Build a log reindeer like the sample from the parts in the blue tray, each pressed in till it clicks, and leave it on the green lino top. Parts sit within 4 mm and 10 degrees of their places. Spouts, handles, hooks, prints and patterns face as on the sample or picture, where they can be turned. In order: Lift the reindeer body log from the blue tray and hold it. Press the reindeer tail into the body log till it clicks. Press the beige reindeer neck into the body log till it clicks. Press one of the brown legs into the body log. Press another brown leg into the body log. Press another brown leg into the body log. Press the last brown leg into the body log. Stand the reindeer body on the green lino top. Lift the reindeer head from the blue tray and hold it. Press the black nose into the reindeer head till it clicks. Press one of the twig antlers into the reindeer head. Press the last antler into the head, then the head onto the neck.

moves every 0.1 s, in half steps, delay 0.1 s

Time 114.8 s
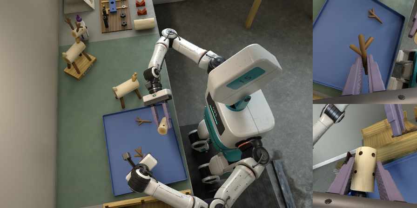C563 R505775357524529407414551494043e511773489 L482780328501583555569460560011e547753270

R509510488498488508500 L517458572537492499500
R510508486498488508500 L524464578536492496500
R507508487498490508500 L529468577536492496500
R509508490499490506500 L528470573534492496500
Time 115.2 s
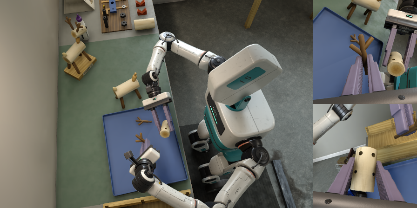C563 R508777353530530410412544485043e508775484 L485769346498563578565441549011e550759265

R508506492499492506500 L527476558529494499500
R506506493499494504500 L525486541521496499500
L527504517511498498500
R500500498 L527516500504500499500
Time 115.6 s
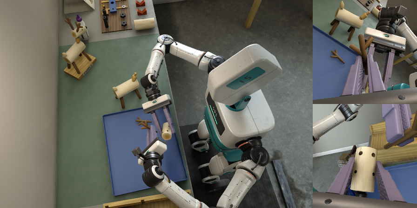C563 R509779352534530411411541480043e506776482 L491765357495547588562432540011e554765261

L517512496
L507504498
hold
hold
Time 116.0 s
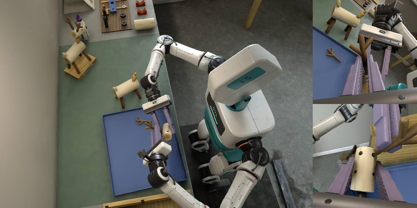C563 R509779351534530411411541480043e506776482 L494767356495546589562432539011e556766260

L502502499498500501500
L504504499498498501500
L504504499498498501500
L505504497496498501500
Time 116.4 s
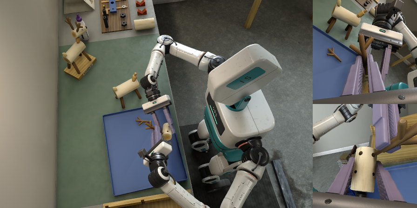C563 R509779351534530411411541480043e506776482 L494768356494547588562432540011e556766259

L503504497
L504504499
L504504499e507496496
L505502497
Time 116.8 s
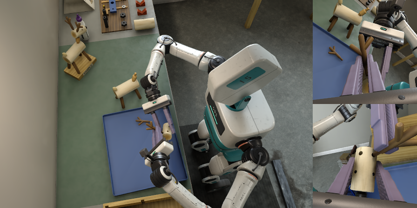C563 R509779351534530411411541480043e506776482 L496769356493549587562434542011e558765259

L507502498
L507504498
L504504499
hold
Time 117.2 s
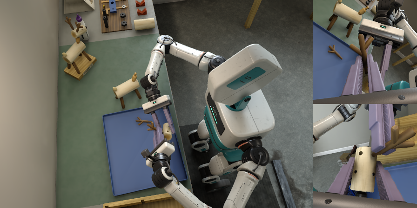C563 R509779351534530411411541480043e506776482 L497769355493549587562434542011e559765258

hold
L507504498
R498498501500500502500 L511508497
R494496501498502501500 L511508497500502500500
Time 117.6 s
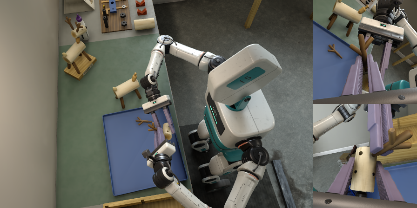C563 R509779352534530411411541480043e506776482 L498770355493549587562434542011e560766257

R489492502 L509508498499504498500
R483490504498504500500 L511510498497504497500
R480488505496506499500 L513512499495504497500
hold
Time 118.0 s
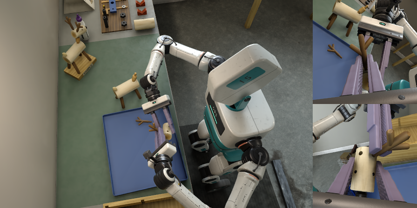C563 R509779352535530411411541479043e506777481 L498770355493548587562434542011e561766257

R481488504496508501500
hold
R481488504
R483488504
R487492503498504500500e503492505 L508508500499504498500
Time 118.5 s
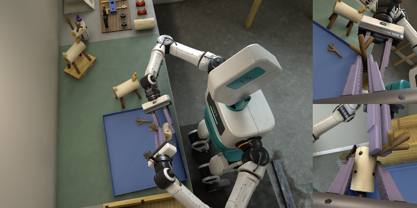C563 R509779352534530411411540479043e506776482 L498770355493549587562434542011e561766257

R494496501498502500500 L504504499
R500498500500502498500 L502502500498502500500
R504502499500500498500 L500498502500500500500
R504502499
